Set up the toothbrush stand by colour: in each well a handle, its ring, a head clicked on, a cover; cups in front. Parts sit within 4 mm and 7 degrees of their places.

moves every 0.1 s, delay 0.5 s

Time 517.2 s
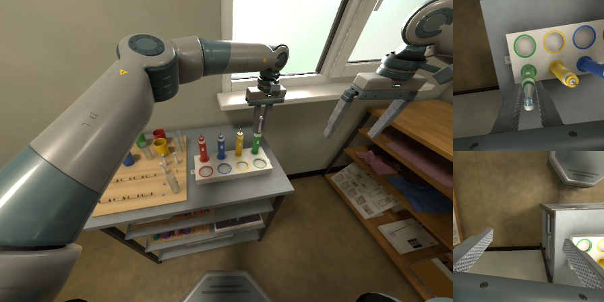C544 R596575342500600500400500499128e652535285 L535596379500600500402500481026e462525334

L489431497
L476437496
L461448494e473471493
L446470492e450478498
L436491490e435486501
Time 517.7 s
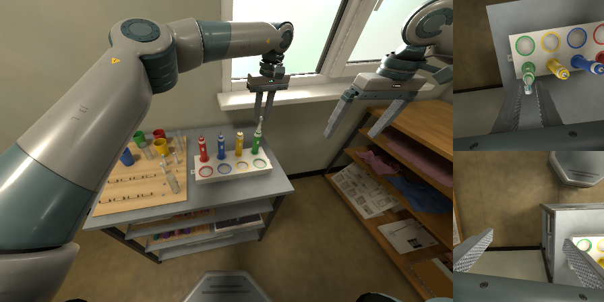C544 R596575342500600500400500499128e652535285 L535580379500600500402500481026e464517331

L432512489e428498504
L432525489e428506503
L434532490e431512502
L436535489e435515499
L436535489e437518497
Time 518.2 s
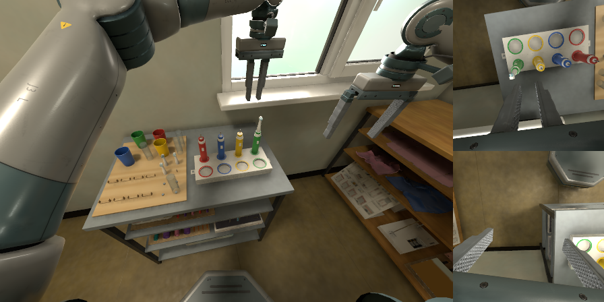C544 R596575342500600500400500499128e652535285 L519561377500600501402500481026e449505328

L436535490e439519494
L435535490e441520491
L436535490e443521489
L437536490e446522487
L438537490e447523485
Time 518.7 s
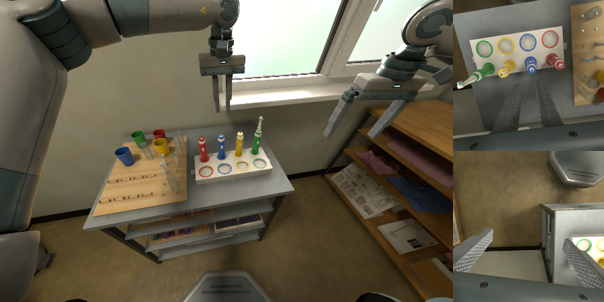C544 R596575342500600500400500499128e653535285 L490575373500600501402500481026e420509328

L439540490e450526484
L441543490e453527483
L447547492e459529484
L455549493e467528487
L469546495
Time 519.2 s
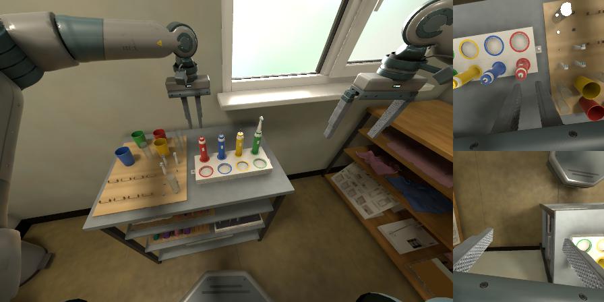C544 R596575342500600500400500499128e653535285 L467589370500600501402500481026e395517323

L483537496
L494523498
hold
hold
hold
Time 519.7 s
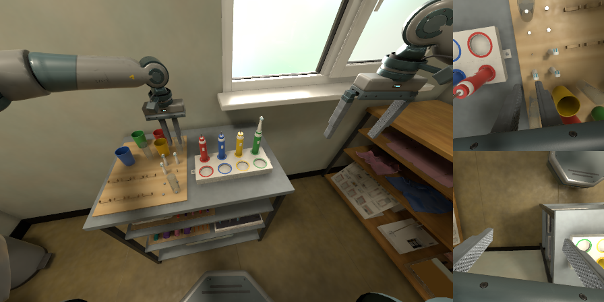C544 R596575342500600500400500499128e653535285 L445610367500600500402500481026e379528316

L499499499
hold
hold
L499511499
L499524498
L499539498
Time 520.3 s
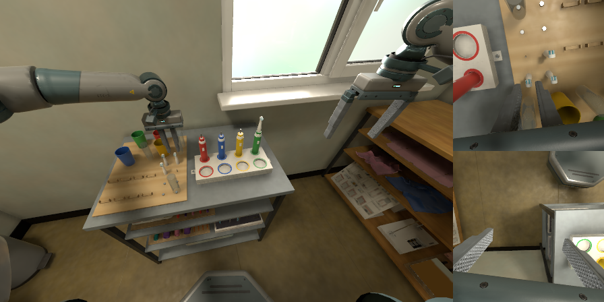C544 R596575342500600500400500499128e653535285 L445614367500600500402500481026e377531317

L499545499
L499542499e504520507
L500533499e504517506
L500520499e503510504
L500510499
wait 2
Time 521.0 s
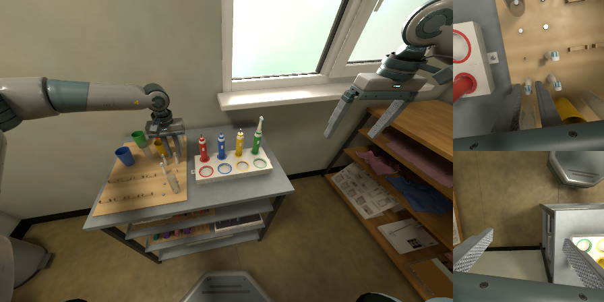C544 R596575342500600500400500499128e653535285 L444626366500600500402500481026e378539319

hold
L499499499500500500474
hold
hold
hold
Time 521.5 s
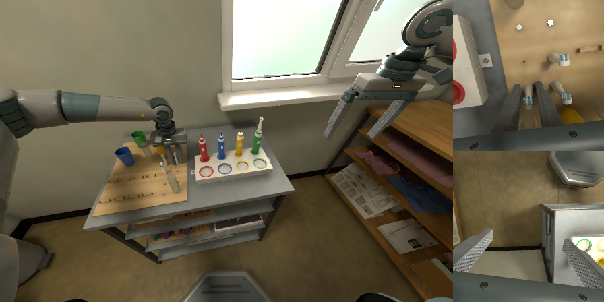C544 R596575342500600500400500499128e653535285 L445634367500600500402500481026e378541319

L500493499
L500483499
L500467499
L500453499
L503442499
L507435500e507467497
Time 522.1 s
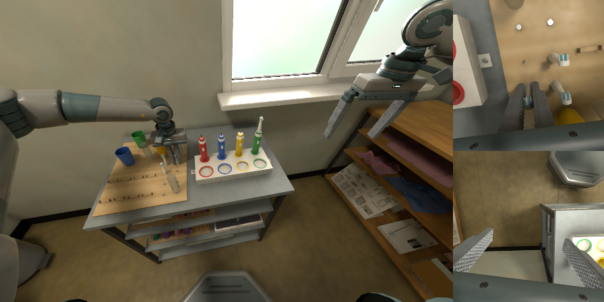C544 R596575342500600500400500499128e653535285 L444633366499600500402499481014e378541319

L515434501e514465500
L524436503e522465505
L535442504e530469510
L545448505e539472515
L553457505e546476518
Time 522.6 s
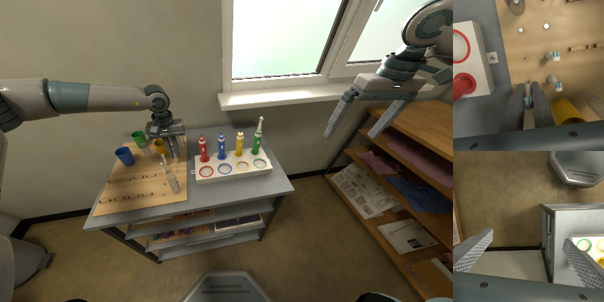C544 R596575342500600500400500499128e653535285 L445615367500600501402500481014e378532317

L559466506e551481520
L563475507e556485521
L566482507
L567487507
L568489507
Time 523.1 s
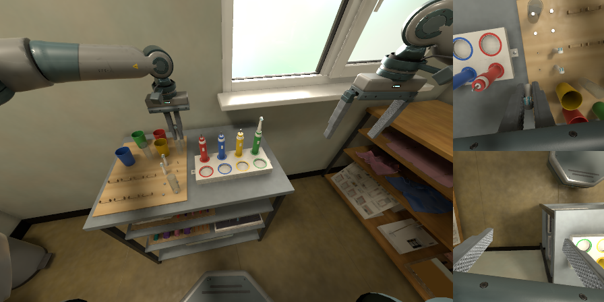C544 R596575342500600500400500499128e653535285 L458593368500600500402500481014e390519321

L568491507
L568494508e565500512
L564499507e564503510
L557505506e558507508
L543513504e543513507
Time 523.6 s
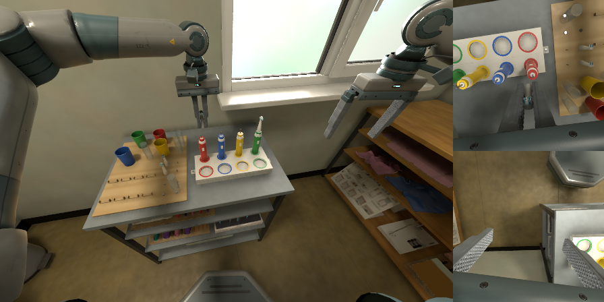C544 R596575342500600500400500499128e653535285 L484584371499600500402499481014e414514329

L525519502e525514506
L510518500
L502512499
hold
hold
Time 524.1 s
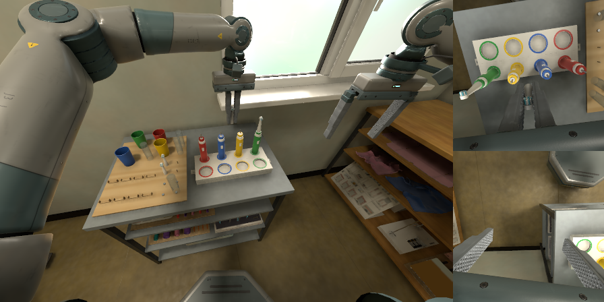C544 R596575342500600500400500499128e652535285 L510584375499600500402499481014e438515333

hold
hold
L498504499
L498508499
L499512499
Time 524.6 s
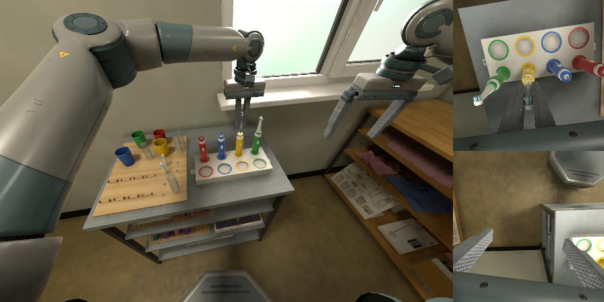C544 R596575342500600500400500499128e653535285 L515589375500600500402500481014e441518334

L499513499
hold
L499505498
hold
hold
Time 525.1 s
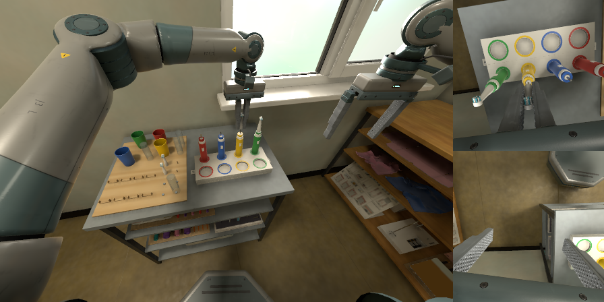C544 R596575342500600500400500499128e653535285 L515592375500600500402500481014e440519334

L499509499
L499514499
L499519499
L499518499
L499518499
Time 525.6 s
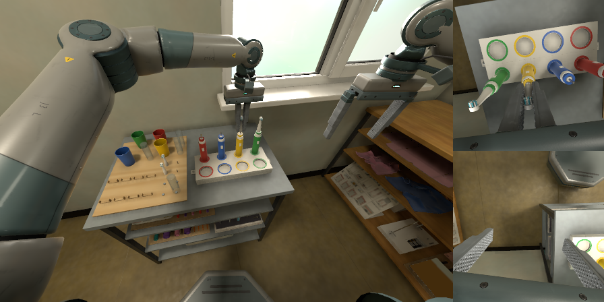C544 R596575342500600500400500499128e653535285 L515593375500600500402500481014e440520335

hold
hold
hold
hold
hold
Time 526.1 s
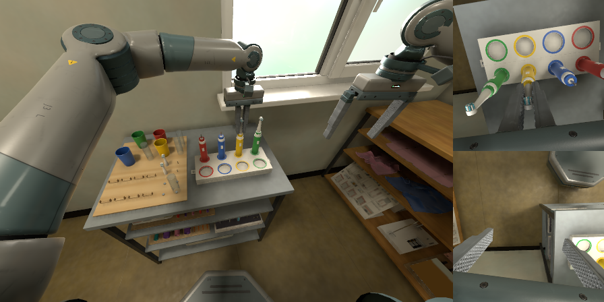C544 R596575342500600500400500499128e653535286 L515596376500600501402500481014e440522336

L498505499
L498501499
L498499499
L499498499500500500512
hold
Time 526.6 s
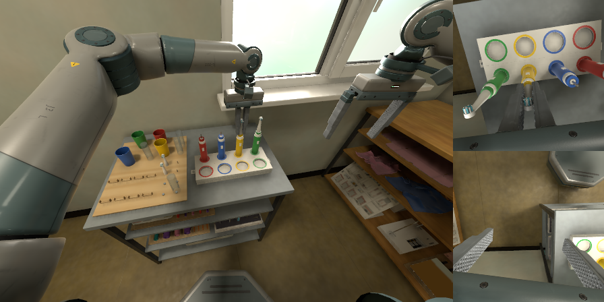C544 R596575342500600500400500499128e653535286 L515597376500600501402500481014e440522336

hold
hold
L499497499
L499488499
L499475499
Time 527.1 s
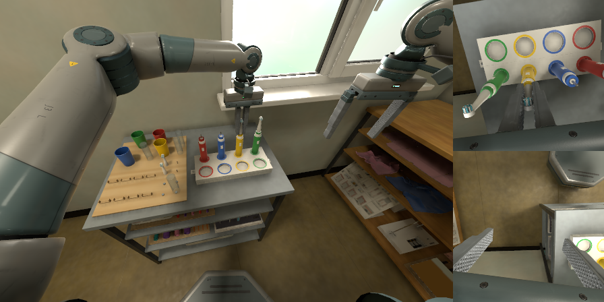C544 R596575342500600500400500499128e652535285 L515597375500600500402500481026e440522335

L499458499
L498446498e507474490
L496437498e507470488
L492434496e504469487
L481438494e493471487
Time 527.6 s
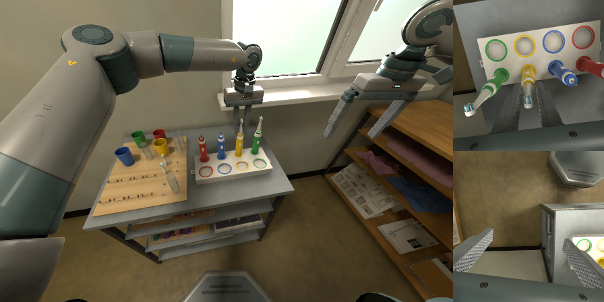C544 R596575342500600500400500499128e653535285 L515594375500600500402500481026e440520335

L469448490
L454469486
L444491483
L439513482
L440527482e438511493
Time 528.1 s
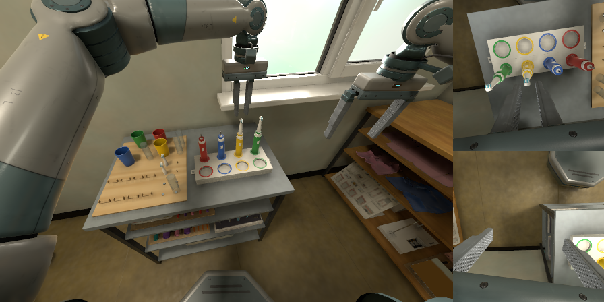C544 R596575342500600500400500499128e652535285 L513570374500600500402500481026e440508330

L442535482e441516493
L444538482e443518491
L444538482e445521490
L443539482e446522487
L443539482e447524485
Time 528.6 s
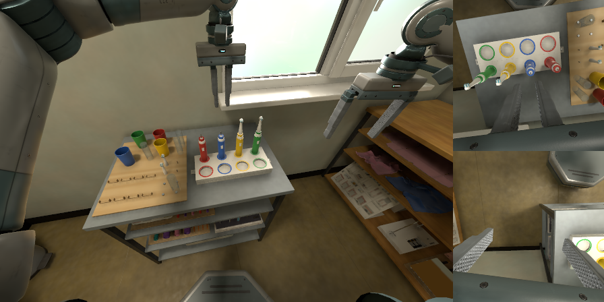C544 R596575342500600500400500499128e653535285 L492566369500600501402500481026e418505326

L443539482e449525483
L444539482e451525481
L444540483e452526479
L445541483e454527477
L446541483e457527476
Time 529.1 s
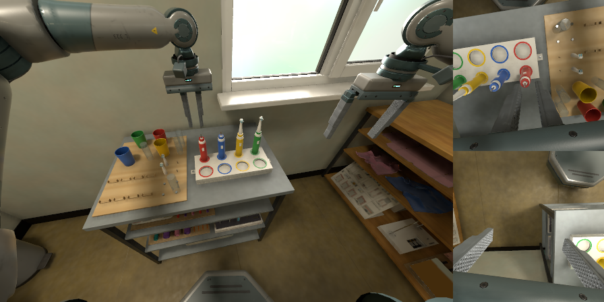C544 R596575342500600500400500499128e653535285 L467584361500600501402500481026e394513321

L450542484
L456540486
L469535490
L482529494
L493518497
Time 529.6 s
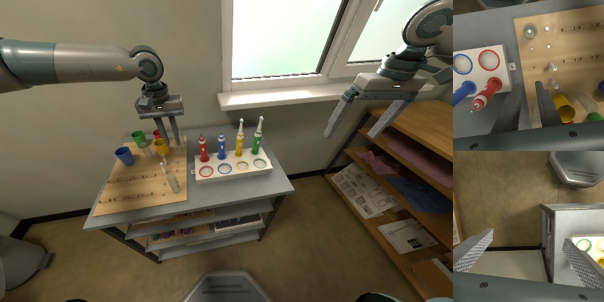C544 R596575342500600500400500499128e653535285 L447599355500600501402500481026e374523311

hold
hold
hold
hold
L500511499
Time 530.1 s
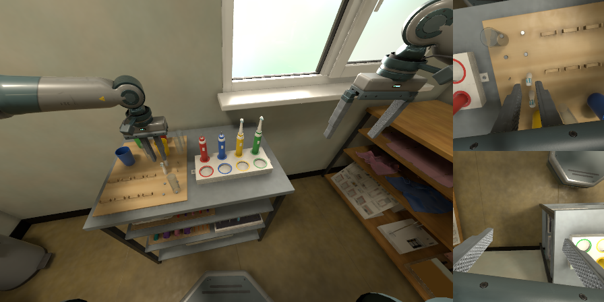C544 R596575342500600500400500499128e653535285 L435613352500600500402500481026e365532305

L500524499
L500539499e503518508
L500545499e503519508
L500542499
L499533499
L499520499
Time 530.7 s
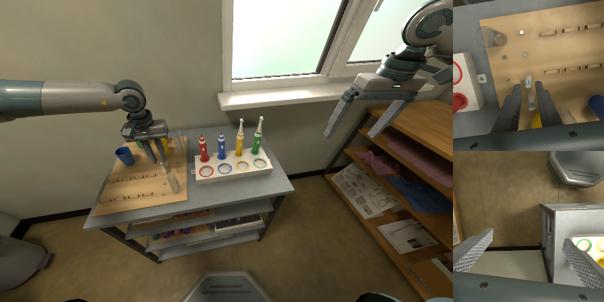C544 R596575342500600500400500499128e653535285 L435618352500600500402500481026e364534306

L499510499
hold
hold
hold
L500499499500500500474
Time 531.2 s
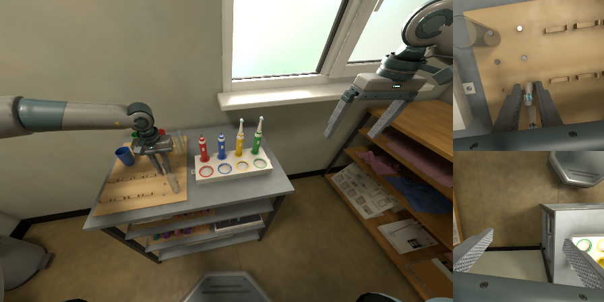C544 R596575342500600500400500499128e653535285 L435632352500600500402500481026e365541308

hold
hold
hold
L500493500
L500483500
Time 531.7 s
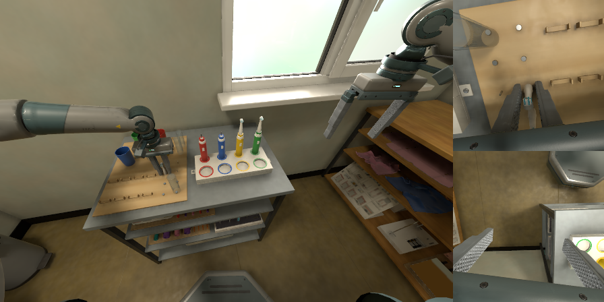C544 R596575342500600500400500499128e653535285 L434633352500600500402500481014e365542309

L502469500
L507455501
L515446504
L524442507e520469511
L532443510e526467515
L539445511e533467519
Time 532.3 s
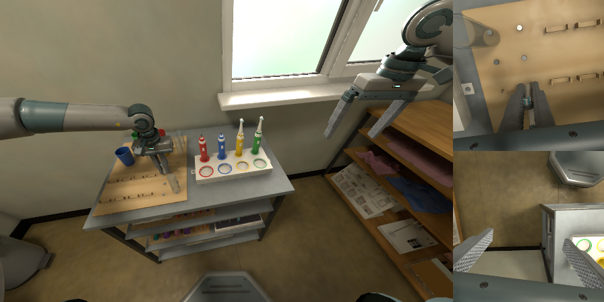C544 R596575342500600500400500499128e653535285 L435629352500600500402500481014e365540308

L543447512e538470521
L545450513e540472521
L548453515e544474522
L551458516e548476522
L555464517e552480523
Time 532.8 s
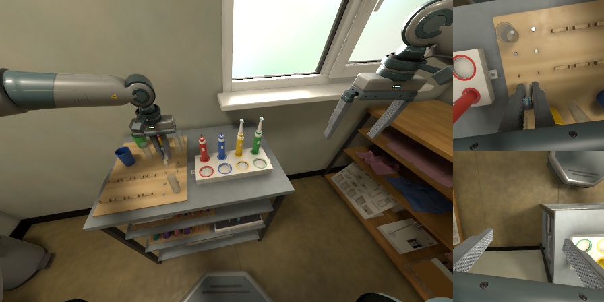C544 R596575342500600500400500499128e653535285 L444607355500600500402500481014e372528312

L558471517e556484523
L561479518e559489523
L562487519e562495523
L559497518e560500521
L553505516
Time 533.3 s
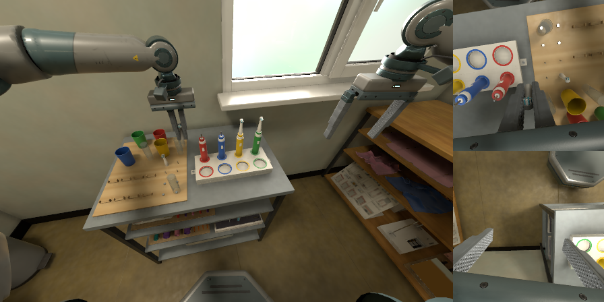C544 R596575342500600500400500499128e653535285 L465588362499600500402499481014e391516320

L539512512
L523517507
L509517502
hold
hold
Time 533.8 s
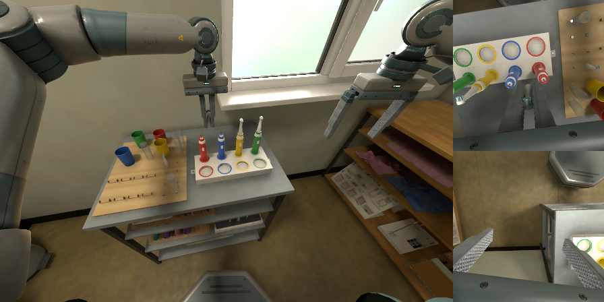C544 R596575342500600500400500499128e653535285 L491584370499600499402499481014e415513329

hold
hold
L499504499
L499509499
L499513499
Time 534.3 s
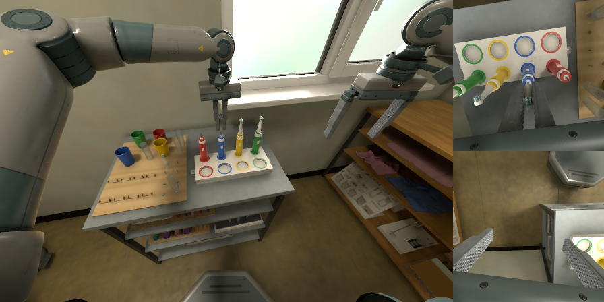C544 R596575342500600500400500499128e653535285 L495589371500600500402500481014e420517331

L499513499
L499509499
hold
hold
hold
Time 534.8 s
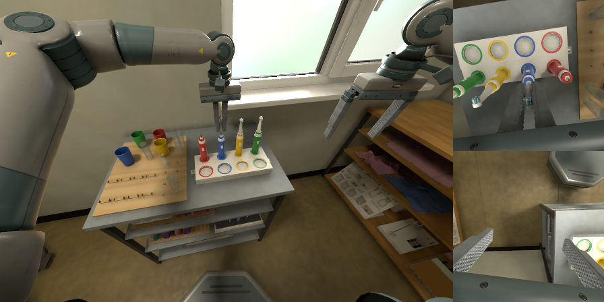C544 R596575342500600500400500499128e653535285 L496591371500600500402500481014e420518332

hold
L499507499
L499512498
L499517498
L499518499
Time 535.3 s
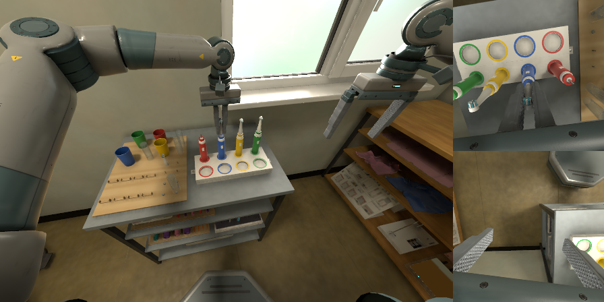C544 R596575342500600500400500499128e653535285 L496593371500600500402500481014e420519333

L498517499
hold
hold
hold
L499507499
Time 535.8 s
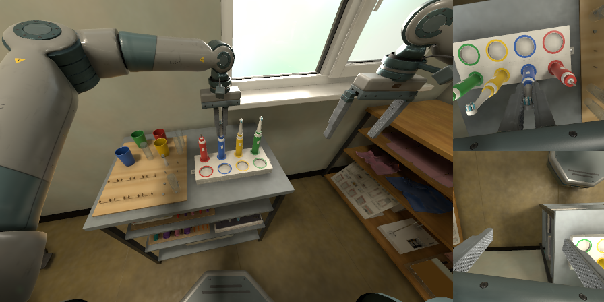C544 R596575342500600500400500499128e653535286 L496596372500600501402500481014e420520333

L499503499
L499501499
L499500499500500500512
hold
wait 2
L499496499
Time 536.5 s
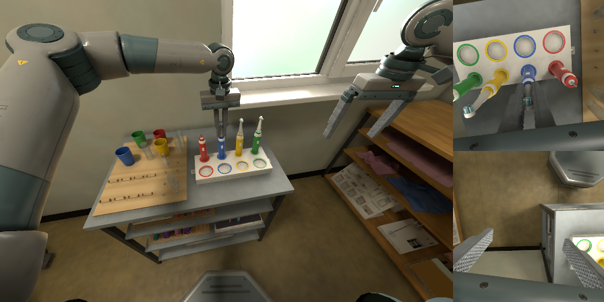C544 R596575342500600500400500499128e653535286 L496596372500600500402500481014e420521333

L499486499
L499473499e504486496
L499455499e505477493
L498443499e506473491
L495433498e505469488
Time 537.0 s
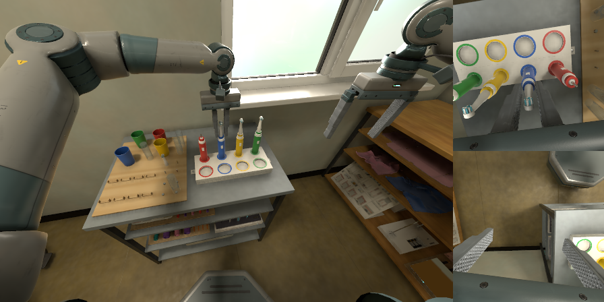C544 R596575342500600500400500499128e653535285 L496596371500600500402500481026e420521333

L489432497
L477442496
L465458495
L451485494
L443510493e452508489
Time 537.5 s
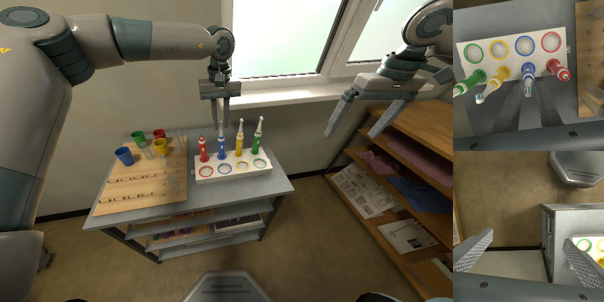C544 R596575342500600500400500499128e653535285 L495579371500600501402500481026e421512330

L440531492e447518490
L441542492e448524490
L444547492e450528490
L445548492e451530488
L445549492e454530487
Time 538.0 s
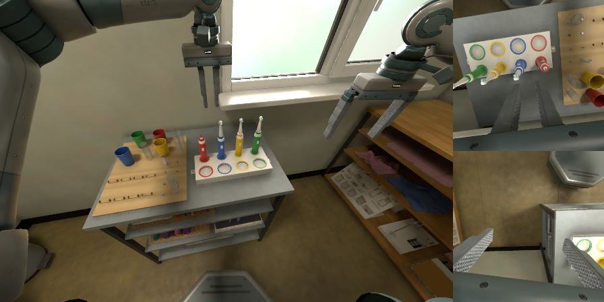C544 R596575342500600500400500499128e652535285 L484564370500600501402500481026e409506324

L445549492e456531485
L445550492e458531483
L447551493e461533483
L450551493e465531483
L456549494e471529485
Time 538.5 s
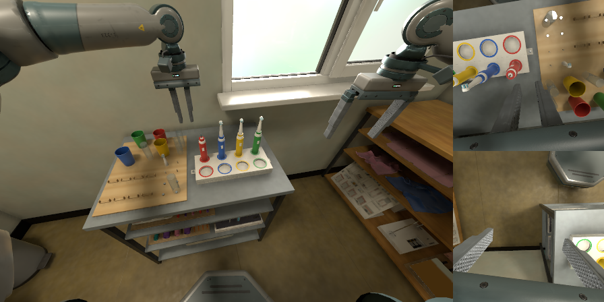C544 R596575342500600500400500499128e653535285 L460582367500600501402500481026e388516318

L468542495
L481534497
L492521498
hold
hold
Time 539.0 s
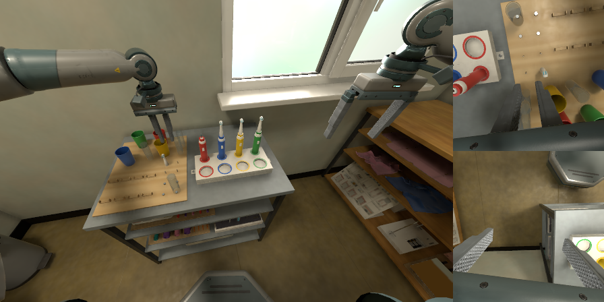C544 R596575342500600500400500499128e653535285 L439603365500600500402500481026e371529311

hold
hold
L499511499
L499523499
L499538499
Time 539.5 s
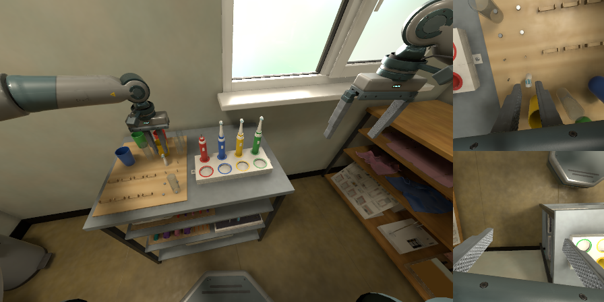C544 R596575342500600500400500499128e653535285 L432614364500600500402500481026e368534309

L499544499
L500542499e504519507
L500534499
L500520499
L500510499
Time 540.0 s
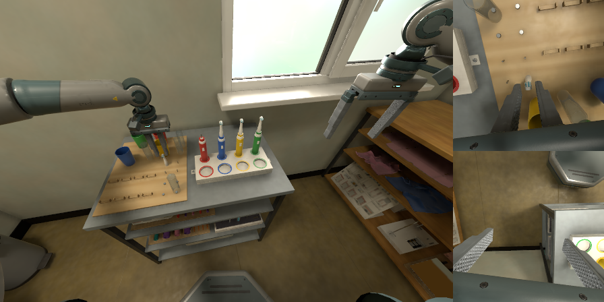C544 R596575342500600500400500499128e653535285 L432622364500600500402500481026e368537310

L500503499
hold
hold
L500499499500500500474
hold
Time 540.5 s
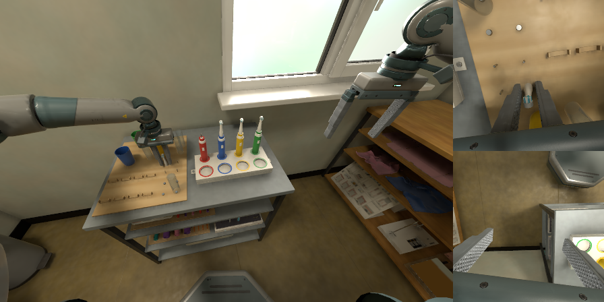C544 R596574342500600500400500499128e653535285 L432633364500600500402500481026e369542312

hold
hold
L499493499
L499484499
L502470499
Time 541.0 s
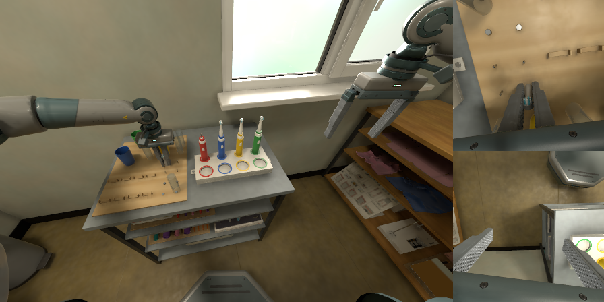C544 R596574342500600500400500499128e653535285 L432633364500600500402500481014e369543312

L508457500
L517448500
L526443502e519470510
L534444502e524469513
L538445503e530468516
L542447502
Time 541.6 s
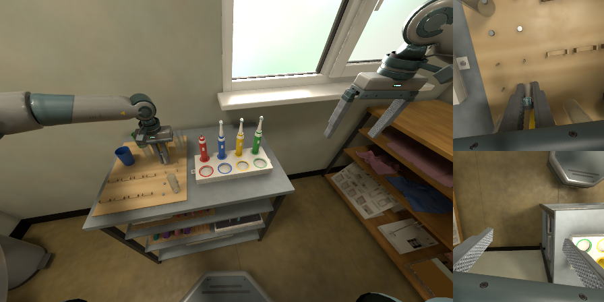C544 R596574342500600500400500499128e653535285 L434623364500600501402500481014e369539311

L544448503
L545450502
L547452503
L548456503e542475515
L549462503e545477515
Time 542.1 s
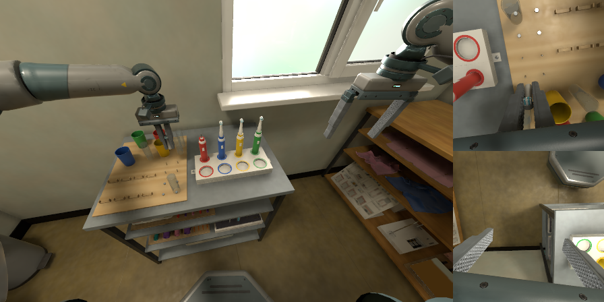C544 R596575342500600500400500499128e653535285 L448601365500600500402500481014e378527316

L545477503e540485514
L536496502e532497514
L524513501e520506512
L512523500
L504521499
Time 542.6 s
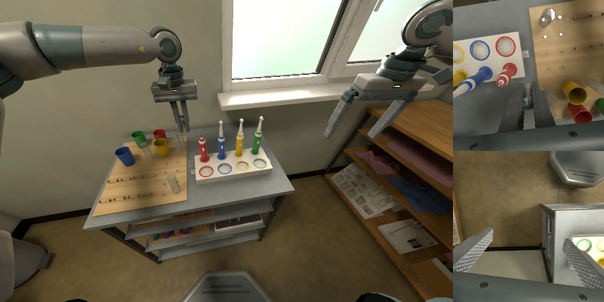C544 R596575342500600500400500499128e653535285 L466584367499600500402500481014e394516322

L500514499
hold
hold
hold
hold
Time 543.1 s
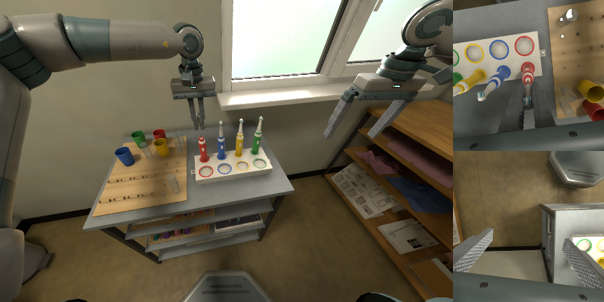C544 R596575342500600500400500499128e653535285 L476588368499600500402499481014e402517326

hold
hold
L498499499
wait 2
L499504499
L499509499
L499513498
L499513499
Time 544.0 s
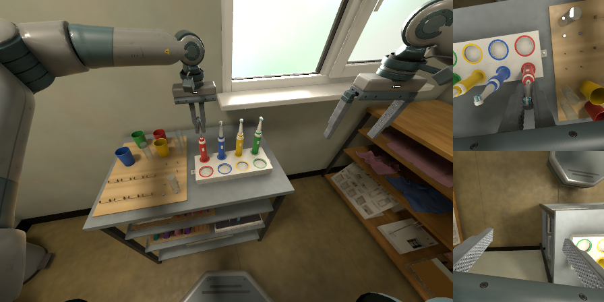C544 R596575342500600500400500499128e653535285 L476589368500600500402500481014e401518326

L499509499
hold
hold
hold
L499509499
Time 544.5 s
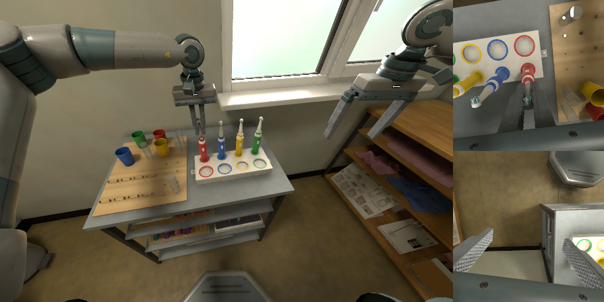C544 R596575342500600500400500499128e653535285 L476592368500600500402500481014e401520327

L499514498
L498519498
L498519499
L498518499
hold
